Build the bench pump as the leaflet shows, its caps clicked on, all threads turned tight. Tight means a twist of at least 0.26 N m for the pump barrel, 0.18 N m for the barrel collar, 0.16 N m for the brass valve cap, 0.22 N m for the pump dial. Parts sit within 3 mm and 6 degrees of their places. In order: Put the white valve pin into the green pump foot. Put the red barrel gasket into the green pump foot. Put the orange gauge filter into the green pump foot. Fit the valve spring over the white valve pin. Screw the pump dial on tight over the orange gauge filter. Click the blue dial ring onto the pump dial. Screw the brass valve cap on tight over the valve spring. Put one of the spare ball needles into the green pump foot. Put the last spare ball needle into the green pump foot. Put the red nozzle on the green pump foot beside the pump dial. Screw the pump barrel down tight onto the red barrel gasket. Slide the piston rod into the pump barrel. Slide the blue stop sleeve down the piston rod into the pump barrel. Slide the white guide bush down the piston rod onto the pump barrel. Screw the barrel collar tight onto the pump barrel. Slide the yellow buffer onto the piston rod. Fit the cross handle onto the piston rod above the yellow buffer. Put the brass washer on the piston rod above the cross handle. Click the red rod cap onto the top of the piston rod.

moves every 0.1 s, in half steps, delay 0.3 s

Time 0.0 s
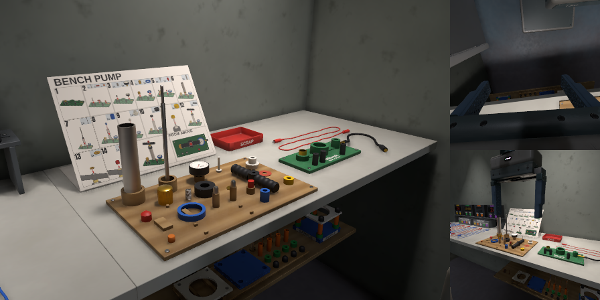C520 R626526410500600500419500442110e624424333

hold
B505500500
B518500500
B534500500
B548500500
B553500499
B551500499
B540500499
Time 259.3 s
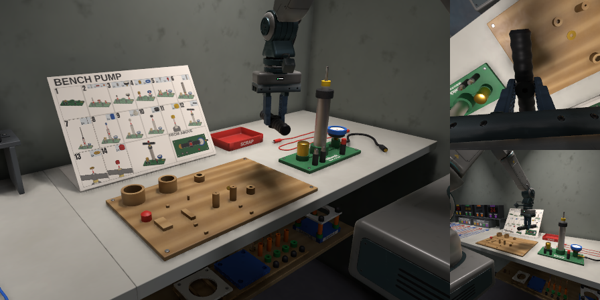C520 R531558462499600499402499480027e560446399

R538422534502538499500
R539422536502538499500
R540426538500538500500
R543434541500538500500
R547446543499538498500
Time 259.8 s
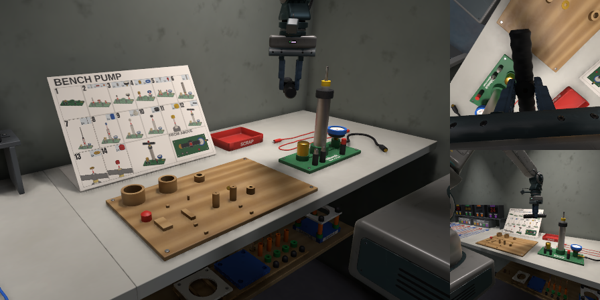C520 R541538471499600500401499514027e566441396

R552458548499538498500
R557470554500538500500
R563484557500538500500
R567492560500538500500
R566498563502538499500
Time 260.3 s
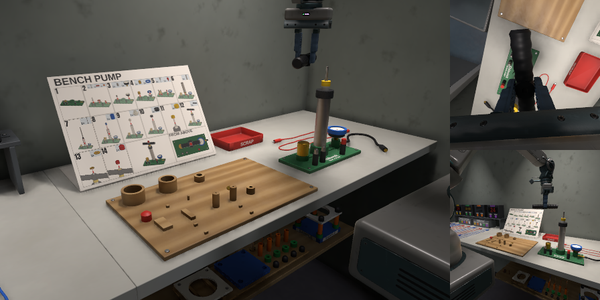C520 R552523483499600500411500546027e570441399

R565502561502536499500
R551512546500528500500
R534520530500518500500
R515516515
R505506504
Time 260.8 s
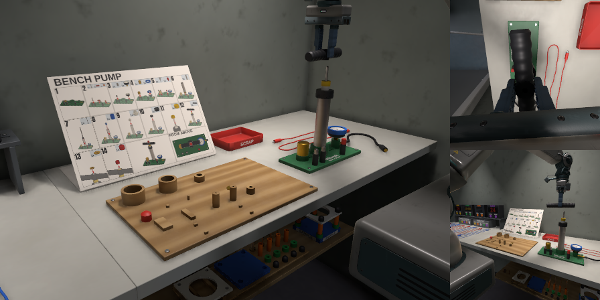C520 R569522498500600500431500573027e572447410

hold
hold
R500506500
R499514498
R499516498
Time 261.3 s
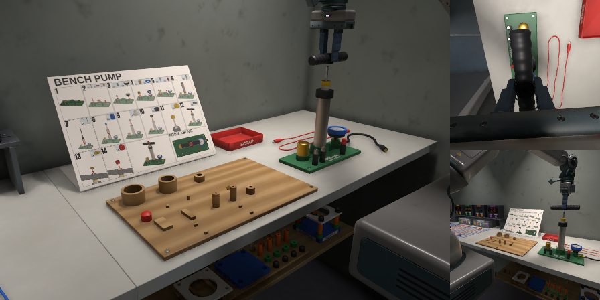C520 R572525501499600500435500576027e573450414

R498510501
R500504500
hold
hold
hold
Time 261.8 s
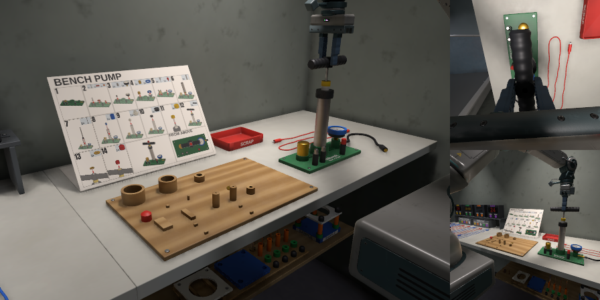C520 R571528501499600500435500576027e572451415

R500514500
R500528500
R500538500
R501536502
R500528500
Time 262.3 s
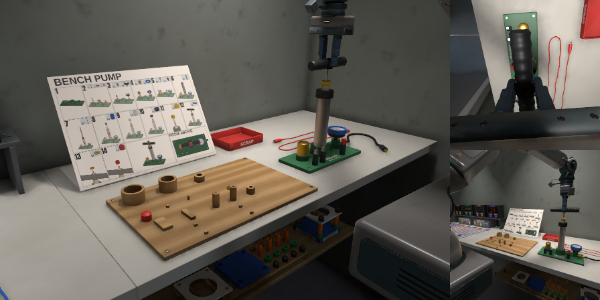C520 R572529501499600500435500576027e572451415

R500518500
R500510500
hold
R500500500
hold
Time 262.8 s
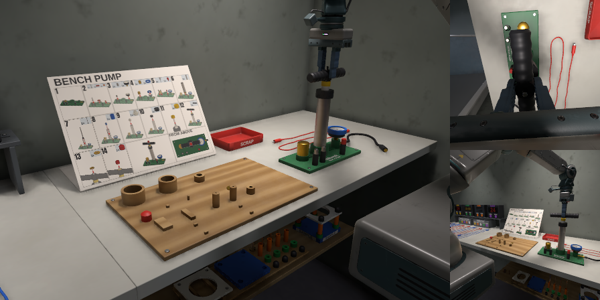C520 R572537501499600500435500576027e571453416

R500500500500500500512
hold
hold
hold
R500496500
R500474500
